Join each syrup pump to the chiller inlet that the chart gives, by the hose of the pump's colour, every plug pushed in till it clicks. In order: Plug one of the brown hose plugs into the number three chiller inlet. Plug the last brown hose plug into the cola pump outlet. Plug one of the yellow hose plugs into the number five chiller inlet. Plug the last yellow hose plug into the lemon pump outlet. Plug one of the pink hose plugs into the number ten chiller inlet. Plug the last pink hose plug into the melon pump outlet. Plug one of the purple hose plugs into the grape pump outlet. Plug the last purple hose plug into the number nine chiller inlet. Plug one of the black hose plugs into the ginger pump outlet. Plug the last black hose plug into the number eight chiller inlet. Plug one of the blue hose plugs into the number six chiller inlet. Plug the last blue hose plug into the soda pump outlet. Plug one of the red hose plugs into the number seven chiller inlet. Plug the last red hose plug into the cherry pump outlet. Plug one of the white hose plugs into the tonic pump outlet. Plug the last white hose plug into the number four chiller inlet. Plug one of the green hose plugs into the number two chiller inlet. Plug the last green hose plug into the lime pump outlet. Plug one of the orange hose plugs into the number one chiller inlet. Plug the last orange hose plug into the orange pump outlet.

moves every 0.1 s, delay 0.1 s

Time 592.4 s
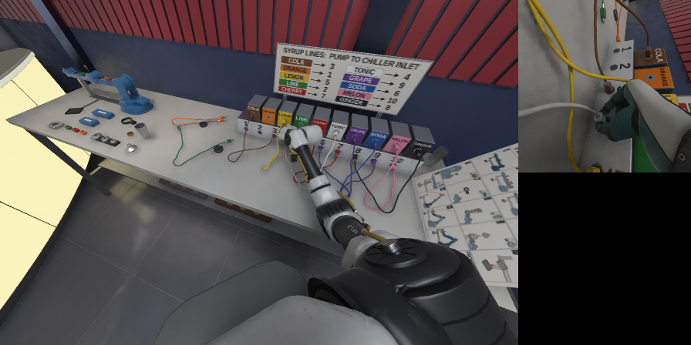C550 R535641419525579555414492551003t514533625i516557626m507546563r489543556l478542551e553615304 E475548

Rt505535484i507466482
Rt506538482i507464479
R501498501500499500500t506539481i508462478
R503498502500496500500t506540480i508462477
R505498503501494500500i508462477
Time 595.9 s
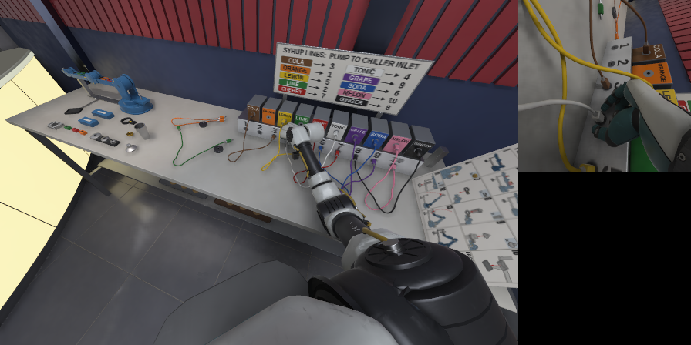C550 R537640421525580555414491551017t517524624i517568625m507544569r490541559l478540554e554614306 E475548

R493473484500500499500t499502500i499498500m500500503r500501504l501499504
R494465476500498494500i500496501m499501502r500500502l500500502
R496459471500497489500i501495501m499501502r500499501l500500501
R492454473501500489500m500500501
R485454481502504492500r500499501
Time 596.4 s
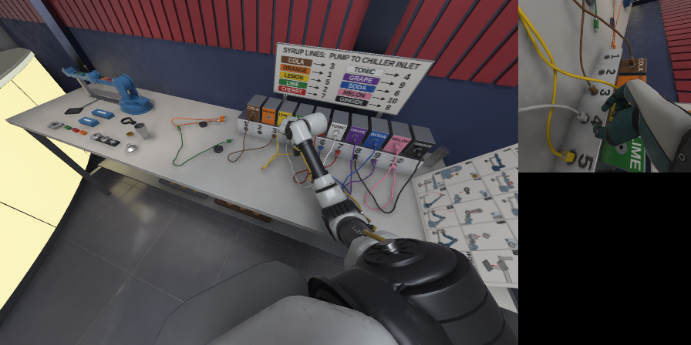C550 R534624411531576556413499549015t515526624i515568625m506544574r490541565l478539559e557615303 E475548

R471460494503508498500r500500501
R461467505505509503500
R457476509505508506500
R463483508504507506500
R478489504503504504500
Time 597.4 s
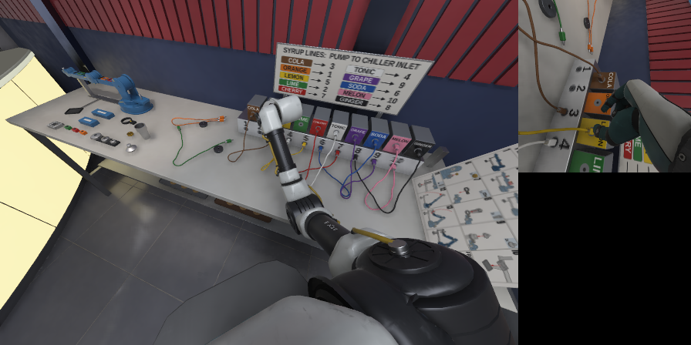C550 R516606412537573558421492561014t515526624i515567625m506543574r490540566l479539559e531615307 E475548

B511505505
B522511510
R496500501 B531516515
B537518517
B538518518
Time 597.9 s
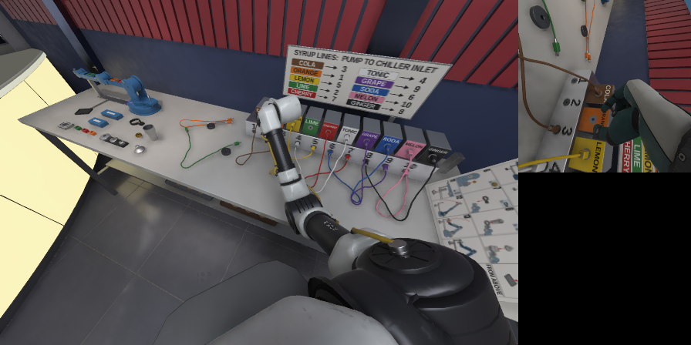C550 R515606412536573558421491561014t515526624i515567625m506543574r490540566l479539559e532615306 E475548

B533516515
B524512511
B512506506
hold
hold
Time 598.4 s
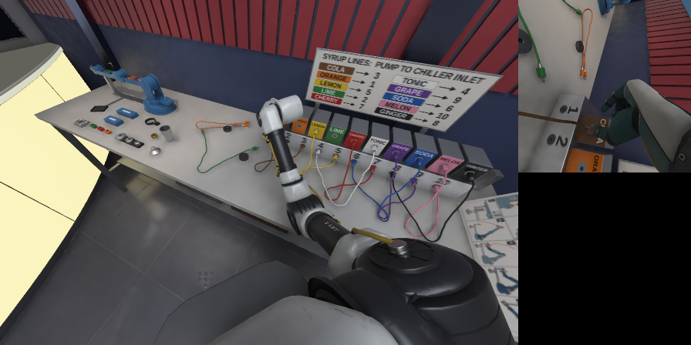C550 R517606411537573557421492561014t515526624i515567625m506543574r490540566l479539559e534615305 E475548

hold
hold
hold
hold
hold
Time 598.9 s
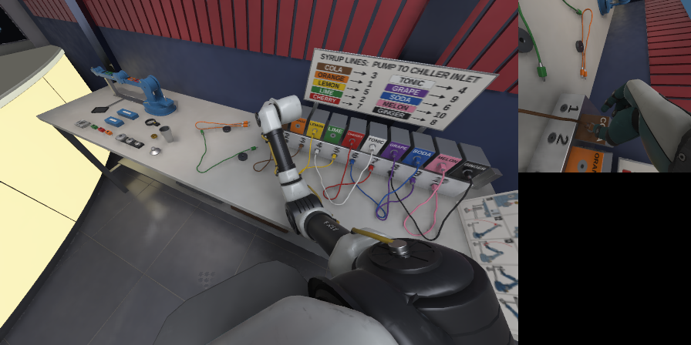C550 R515606412537573557421492561014t515526624i515567625m506543574r490540566l479539559e531615307 E475548

hold
hold
hold
R490498504499506505500t500499500i500501500
R480500509498512509500
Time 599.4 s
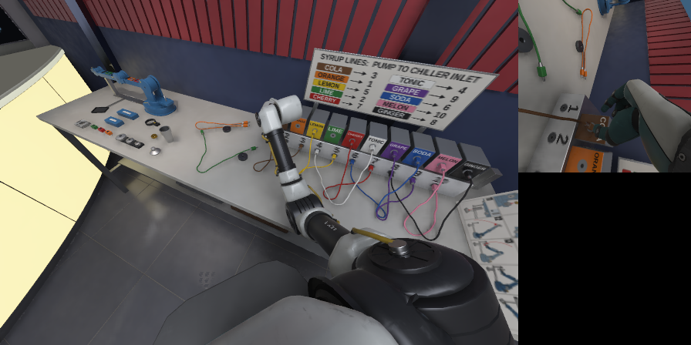C550 R515606412537573557421492561014t515526624i515567625m506543574r490540566l479539559e531615307 E475548

R468510512496518512500
R463523511494520511500
R463537506493517505500
R468546499493513499500
R471554494493509495500
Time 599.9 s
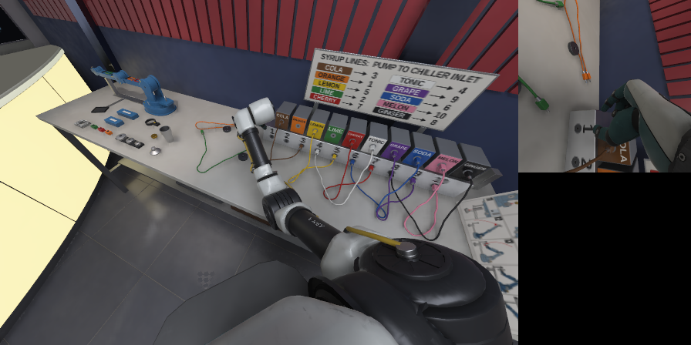C550 R500618416539583539444488582015t515525624i515568625m506543575r490540566l479539559e515610308 E475548

R474552493495506493500
R482541495497503493500
R490529496499502494500
R496514497
hold
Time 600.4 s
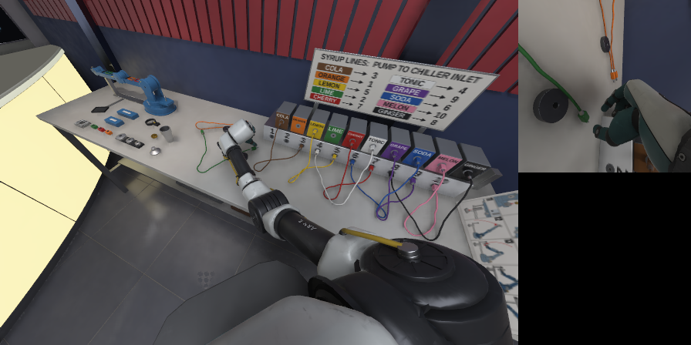C550 R492639414551581529450500587015t515525624i515568625m506543575r490540566l479539559e506608306 E475548

R500498499500499500500
hold
hold
hold
R500505499500501499500
R500511499500502499500
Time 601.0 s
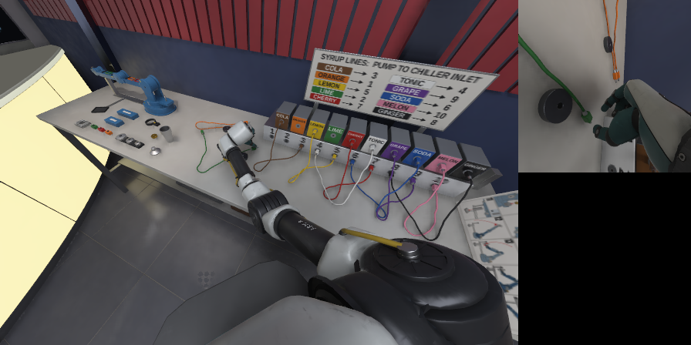C550 R492640414551581529450500586015t515525624i515568625m506543575r490540566l479539559e505608305 E475548

R500515498
R500513499
R500511498
R500506499
R500502498
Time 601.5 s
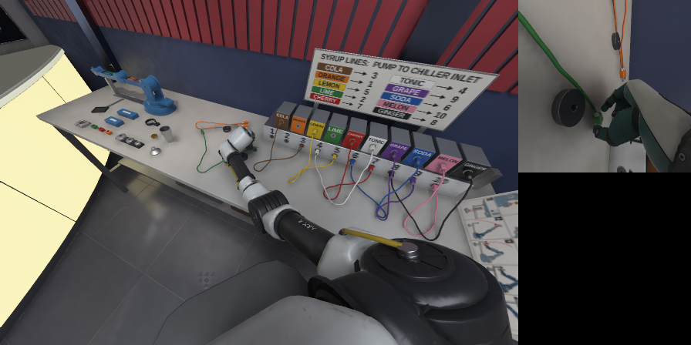C550 R492647414552581528451501587015t515525624i515568625m506543575r490540566l479539559e505608305 E475548

hold
hold
R499498499
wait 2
Rt500505500i500495500
hold
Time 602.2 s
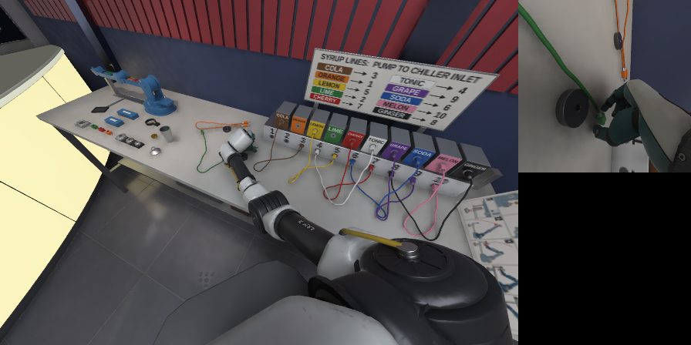C550 R492648414552581528451500587015t515526624i515568625m506543575r490540566l479539559e506608305 E475548

Rt500505500i500495500
Rt500504500i500495500
Rt499504500i500495500
Rt500504500i501495500
Rt500501499i500498499
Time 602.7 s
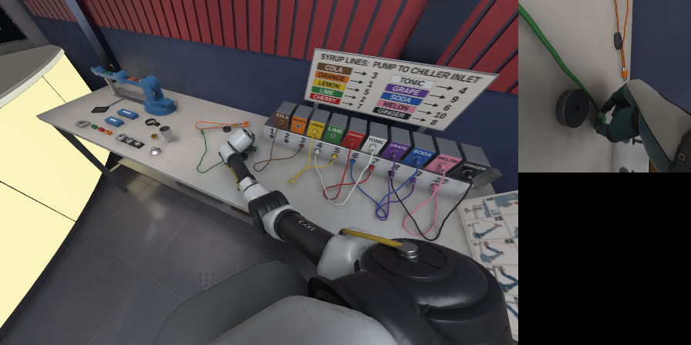C550 R492648414552581528451500587005t515532625i515560626m506543574r490540566l479539559e505608305 E475548

Rt501513496i502486495m500500498r500500499l500500499
Rt503526489i505475488m500500497r500500497l501500497
Rt504534484i506468483m500500497
Rm500500497r500500497l501501497
Rm500500497r500500497
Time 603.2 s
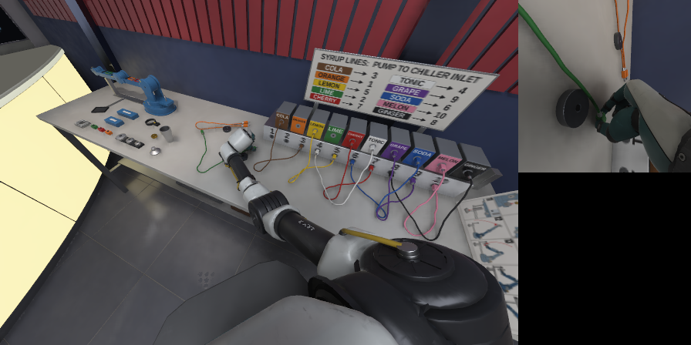C550 R492648414552581528451500587002t515534624i516558625m506543572r490540563l479539557e505608305 E475548

Ri506469483m500500497l500501498
Rt505532485m500500497r500500497l500500498
hold
R500496499m500500497r500501497l500501498
R500485499501501500500
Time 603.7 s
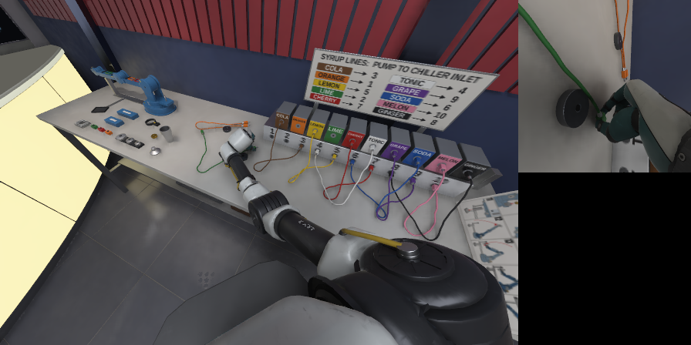C550 R492648414552581528451500587001t515535624i516558625m507544567r490540559l479540554e505608305 E475548

R502471498502501501500m500500497r500501498l500501498
R506455497504501504500
R512446495505501507500
R519441493507500508500m500501499r499501499l500501500
R524444491507500507500
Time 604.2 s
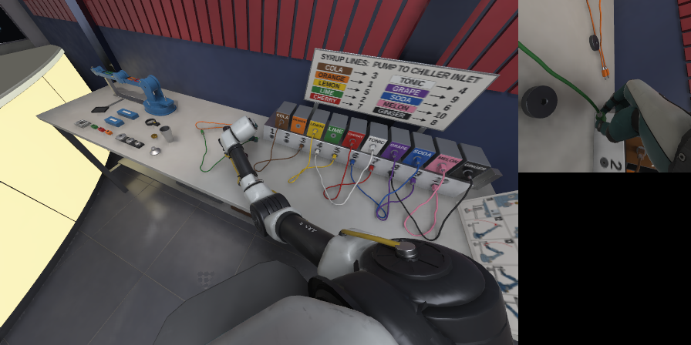C550 R495630413547582533453492588001t515535624i516558625m507544564r490541557l478541551e507610304 E475548

R530448488507498505500
R534454486506496503500
R539478482503494501500
R541505481498492499500
R536532485494493498500
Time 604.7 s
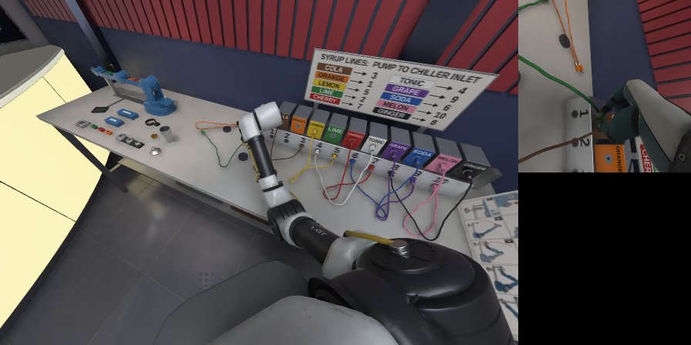C550 R511611407539582543448481583002t515535624i516558625m507545563r490542556l478542551e519616303 E475548

R527545492492495498500
R521553498492500500500
R520552503493504503500t505533484i507467482r500501499
R520540508498502505500
R519526510503496505500
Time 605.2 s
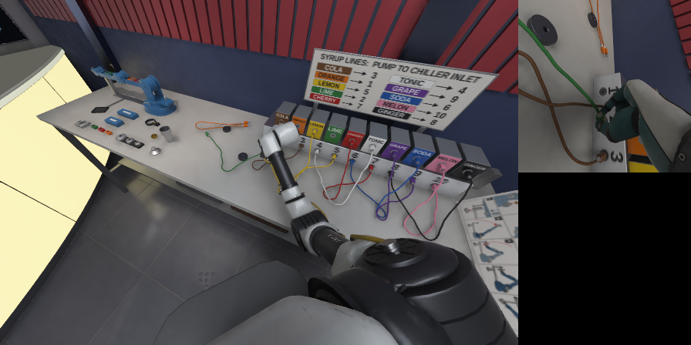C550 R523632405537586535445490583002t515535624i516558625m507545563r490542556l478542551e536622298 E475548

R515513508506486498500
R508505504506476490500
R502502503505471485500
R500501504504471484500
R500502504504477488500
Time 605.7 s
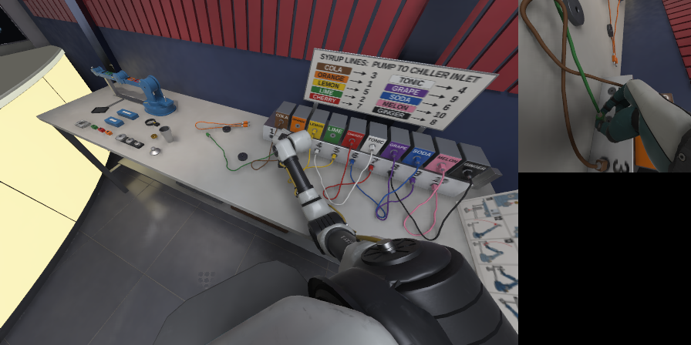C550 R529641410532579552421493560002t515535624i516558625m507545563r490543556l478542551e548622296 E475548

R499500503503483492500
R500500500501491496500
R499498499
hold
hold
hold
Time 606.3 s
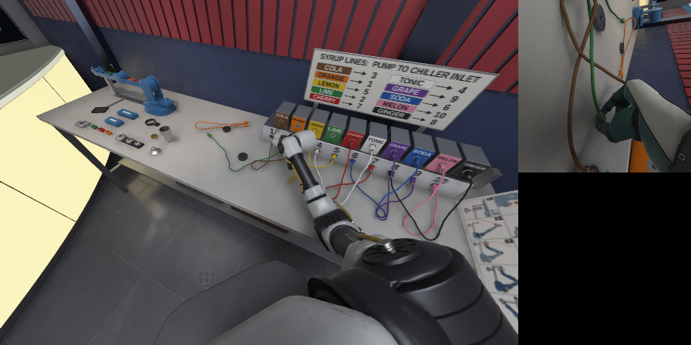C550 R529642411528575560410500543002t515535624i516558625m507545563r490543556l478542551e551620298 E475548

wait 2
R501498501503500499500
R502498503505500498500
R503499505
R503498506
R503498505
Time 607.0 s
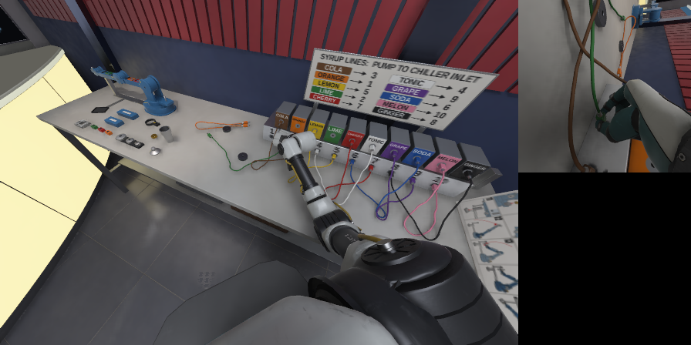C550 R530642413530572563410500543002t515535624i516558625m507545563r490543556l478542551e551621297 E475548

R502498504
R502497504
R502497503
R501498502
R501498502
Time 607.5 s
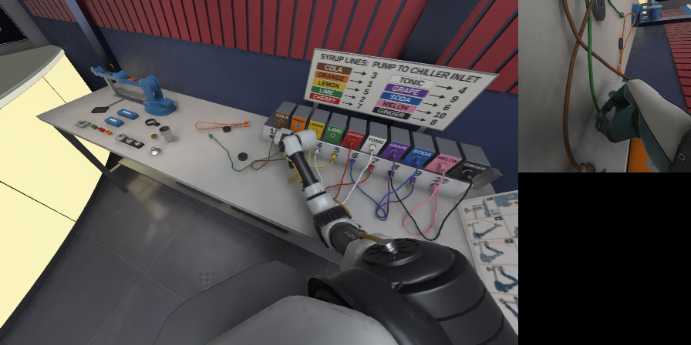C550 R531641416529572563410499543002t515535624i516558625m507545563r490543556l478542551e551619300 E475548

R501498502
hold
hold
R503498502500498499500t504534483i507466481
R504498503500495499500
R505498504500494499500t504535482i507465480
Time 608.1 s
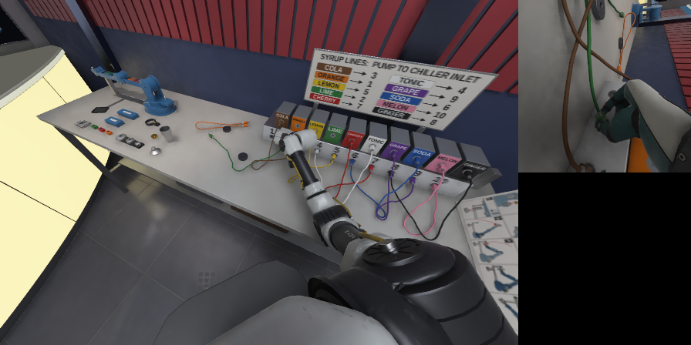C550 R531642416529572563409500542002t516535624i516558625m507545563r490543556l478542551e551619301 E475548

R505498504500493500500
R505498504501493500500
R505498505501493500500
R506498506501494499500
R506498506500496499500
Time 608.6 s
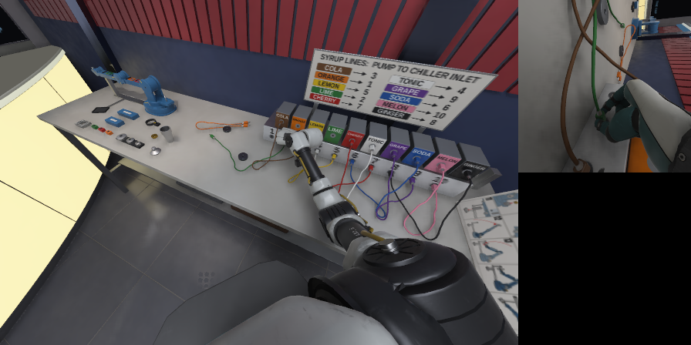C550 R532641418521572566405500531001t517536623i516558625m507545563r490543556l478542551e556616303 E475548

R505499506501498499500
R504499505501499500500
R504499505
hold
hold
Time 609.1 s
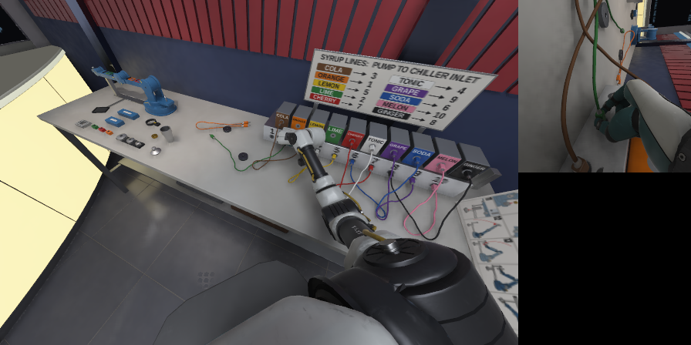C550 R533641418518572567404499527001t519536623i516559625m507545563r490543556l478542551e557615304 E475548

R504498506501499499500
R504498507501497499500
R505497508501496499500
R506498508501496499500
R507498509501496499500
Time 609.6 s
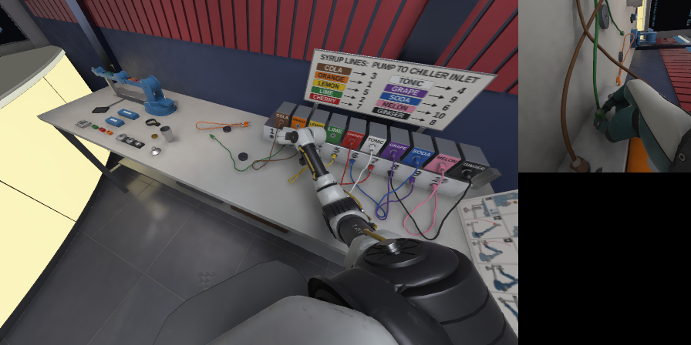C550 R533641419515572568403499523000t520537623i516559625m507545563r490543556l478542551e558614305 E475548

R506498507500496499500
R507498507501496499500
R507499507501497499500
hold
hold
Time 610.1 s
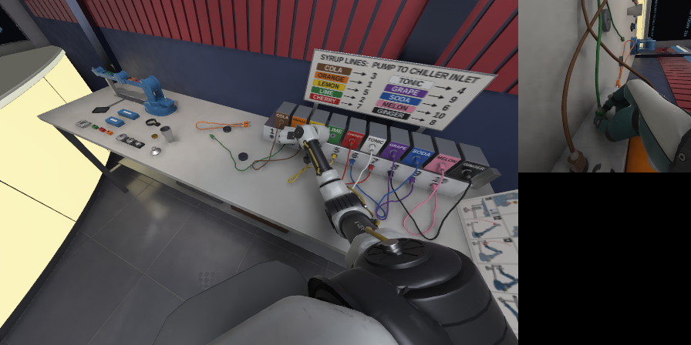C550 R534641420510572568401499516000t521539622i516561626m507545563r490543556l478542551e560612307 E475548

hold
R501499506501509499500t499516494i503479492
R498499504501517499500t500499500i500499500
R495499502501521499500t500497500i500502500
R494499500501520499500t499496500i500503500
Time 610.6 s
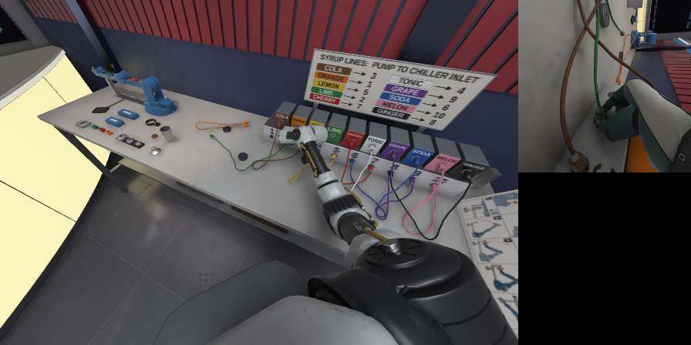C550 R534641420517572567403499525000t522539622i516562626m507545563r490543556l478542551e557613306 E475548

R495498498501513499500t497491501i499507500m500500502r500499502l500499501
R496497498t495490501i499508499m500499505r501497503l501498505
R497492495t495491501m500499503r500498506l500499503
R495486490500501500500t496496501i499504499m500499507r500499504l501498503
R493479484i499499500l501498503
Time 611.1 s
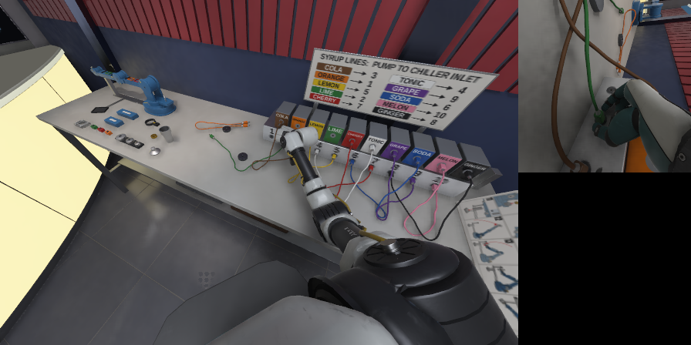C550 R532640419529572563409500542016t517526624i515570625m507544567r490540560l478540555e551617302 E475548

R491471480501502501500m499500505r500500502
R494460474502508507500r500500502
R497450470504515515500m500501502r500500502l500500502
R493451478504518523500i501498500r500500502
R485457489504519529500r500500502
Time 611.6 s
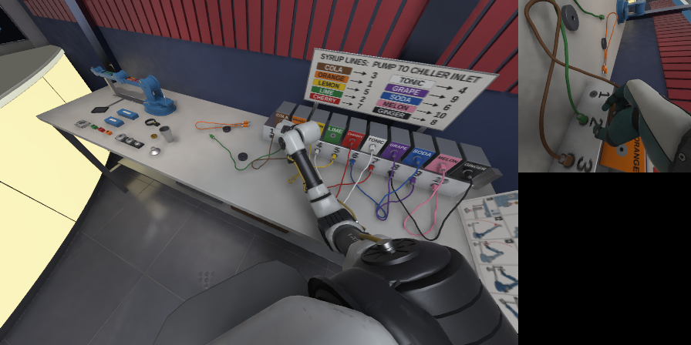C550 R530625408530573562415490552017t515525624i515570625m506543573r490540564l479538558e555620297 E475548

R478466502502518532500i500499500r500500502l500501501
R474471508501516533500
R471478512498515534500
R471483513497513534500
R473487512496512531500
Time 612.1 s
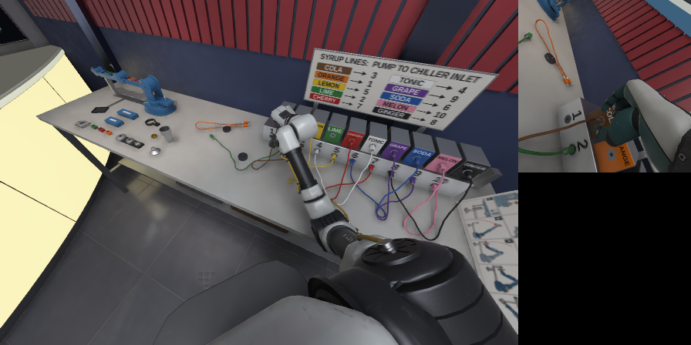C550 R518609409505581558450452572016t515525624i515568625m507544574r490540566l478539560e548621298 E475548

R478490510496509525500
R486494505497505515500
R494497501499502506500
hold
hold
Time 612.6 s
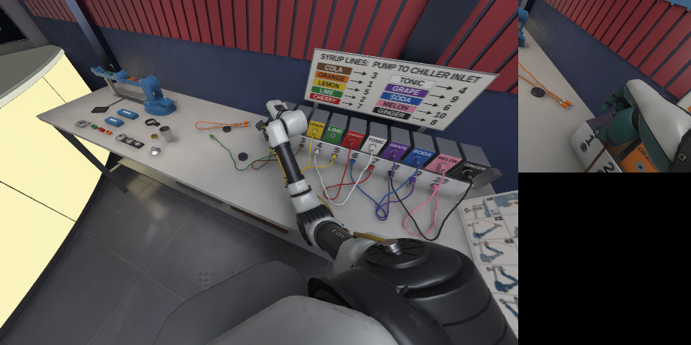C550 R509606413483582554480443580016t515525624i515568625m507544574r490540566l478539560e539620301 E475548

R500498499
B501502499
B505508497
B511517495
B516527492
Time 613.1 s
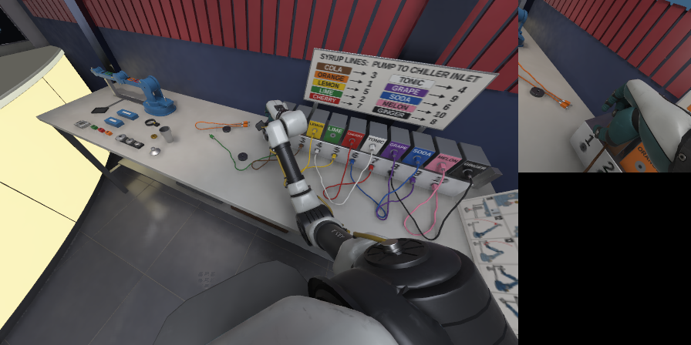C550 R508606413483582554480443580016t515525624i515568625m507544574r490540566l478539560e538620301 E475548

B521536488
B526543486
B531550484
B534554482
B536558480
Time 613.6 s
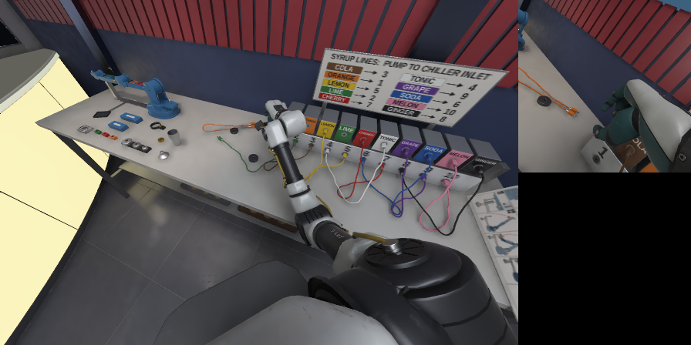C550 R508605413483582554480443580016t515525624i515568625m507544574r490540566l478539560e538620301 E475548

B538560480
B538561480
B538560480
B536558481
B534555482
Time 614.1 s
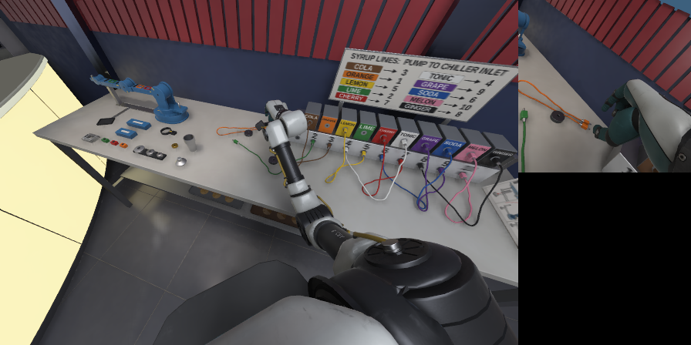C550 R509606413483582554480443580016t515525624i515568625m507544574r490540566l478539560e539620301 E475548

B530549484
B526542486
B521535488
B516527491
B510517494
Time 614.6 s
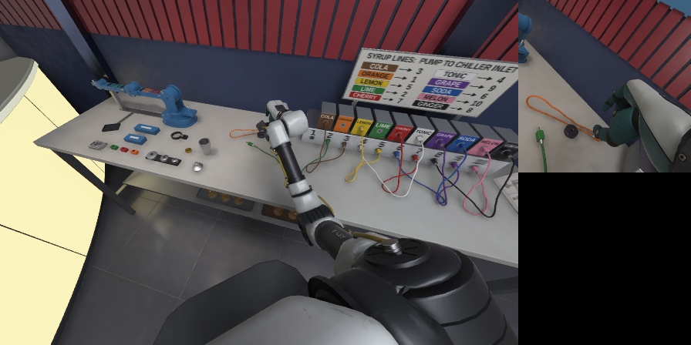C550 R510606413483582554480443580016t515525624i515568625m507544574r490540566l478539560e541620301 E475548

B505507498
hold
hold
hold
hold
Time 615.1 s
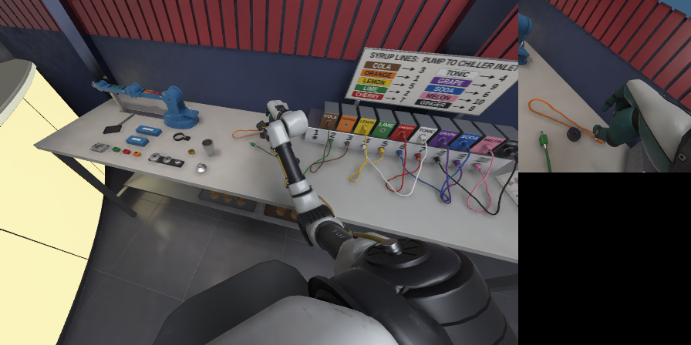C550 R509606413483582554480443580016t515525624i515568625m507544574r490540566l478539560e540620301 E475548

hold
hold
hold
hold
hold
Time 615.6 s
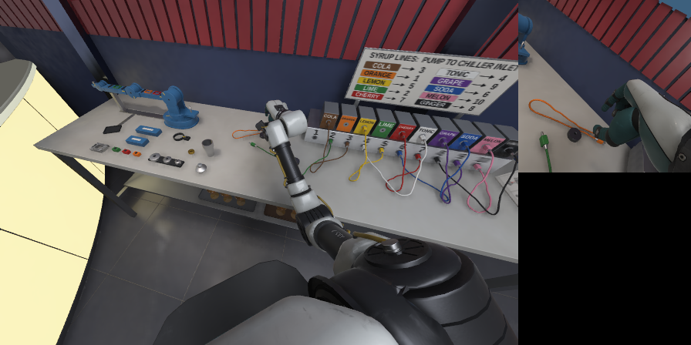C550 R509606413483582554480443580016t515525624i515568625m507544574r490540566l478539560e539620301 E475548

hold
R495506502496504506500
R491515506491508512500
R486525510486514519500
R484531512483518523500
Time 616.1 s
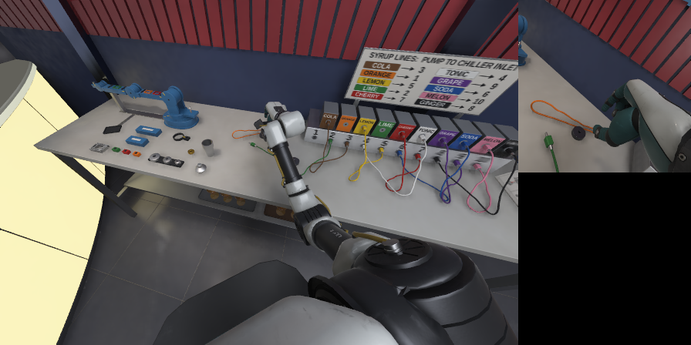C550 R508608414481583552485445582016t515525624i515568625m507544574r490540566l478539560e536619302 E475548

R481537511482521525500
R480538509482523525500
R477541506482524524500
R477542503482524522500
R482536499486520515500
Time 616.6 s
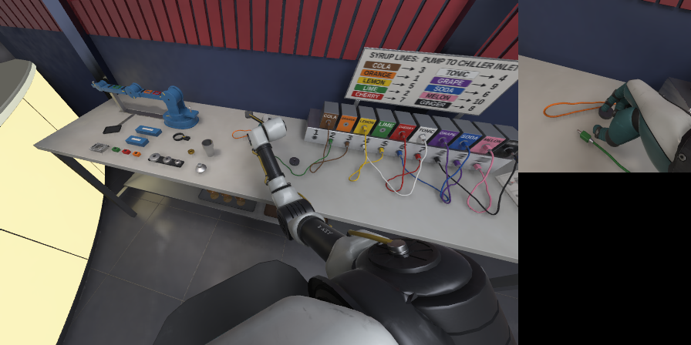C550 R497628420459584536537480591016t515525624i515568625m507544574r490540566l478539560e524616304 E475548

R488526498491515509500
R495512498496508504500
R498503498
R500498498500501500500
hold
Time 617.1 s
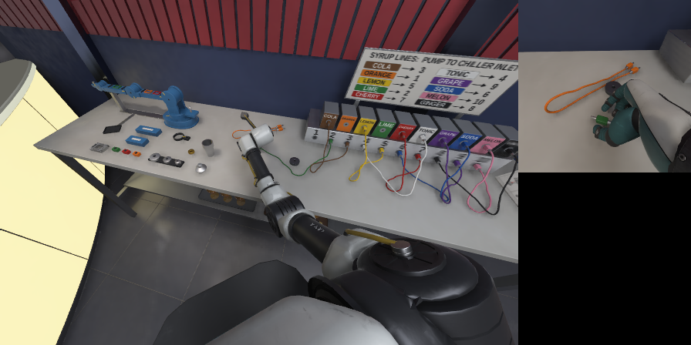C550 R492640420453582533557500582016t515525624i515568625m507544574r490540566l478539560e518614305 E475548

R499498499
hold
R501501501
R505508505500499500500
R506513506
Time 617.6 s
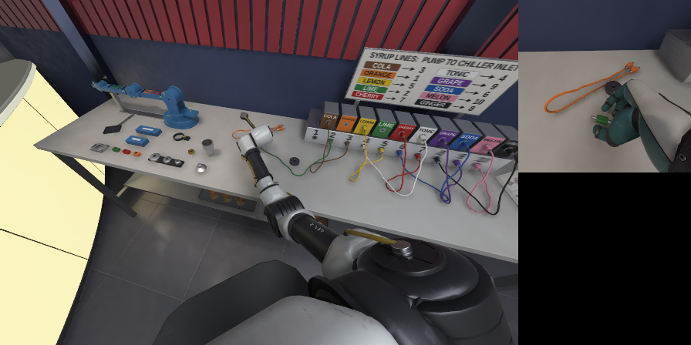C550 R492640420453582533558500582016t515525624i515568625m507544574r490540566l478539560e517614305 E475548

R503515504
R500512500
R500508498500500499500
R500504498
hold
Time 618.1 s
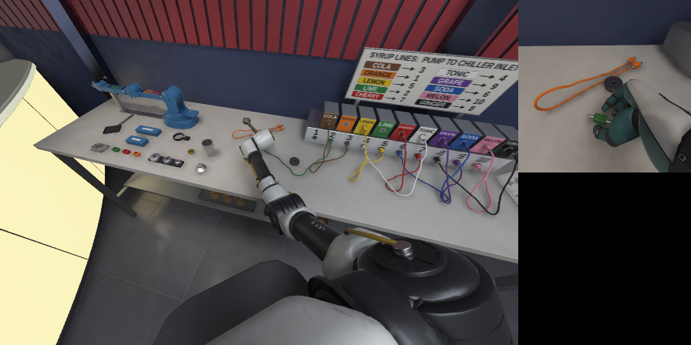C550 R493647422453582533557500582016t515525624i515568625m507544574r490540566l478539560e518613306 E475548

hold
hold
Rt500504500i500496500
hold
Rt499504500i500496500
Rt499504500i500496500
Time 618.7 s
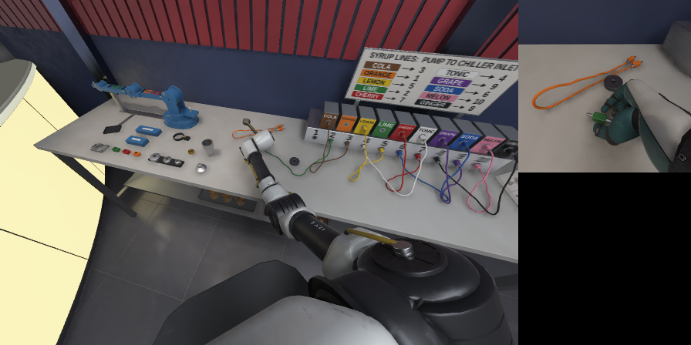C550 R493648422453582532557500582012t516528624i515565625m507544574r490540566l478539560e518613306 E475548

Rt499504500i500496500
Rt499504500i500496500
Rt500504500i501495500
Rt500505500i501495500
Rt500506498i501495498
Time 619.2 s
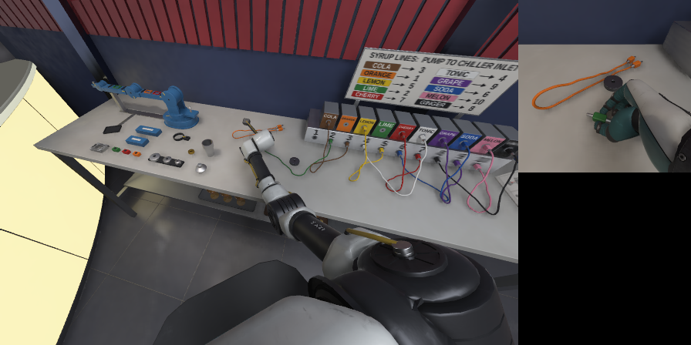C550 R493648422453582532557500582005t516532625i516560626m507544574r490540566l478539560e518613306 E475548

Rt501518493i503483493m500500497r500500498l501500498
Rt502525489i504476489r500500497
Rt501516494i502484494m500500497r500500497l501500497
Rt501514495i501485494m500500497r500500497
Rm500500497r500500497l501500498
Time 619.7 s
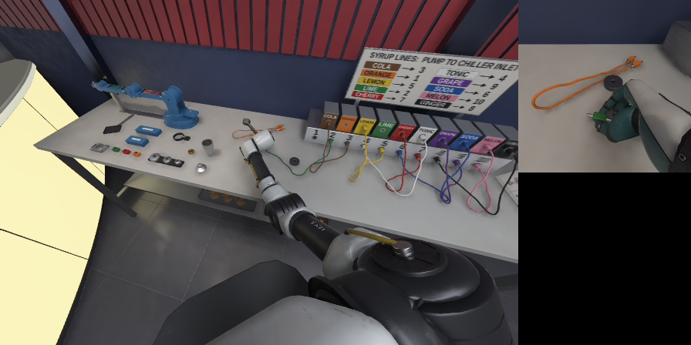C550 R493648422453582532557500582002t515535624i516559625m507544571r490540563l479539557e518613306 E475548

Rm500500497r500500497l500500498
hold
Rm500500497r500500497l500500498
R499496499
R499486499m500500497r500501498l500501498
R501472498501501501500
R505457497503505503500m500501497r500501499l500501498
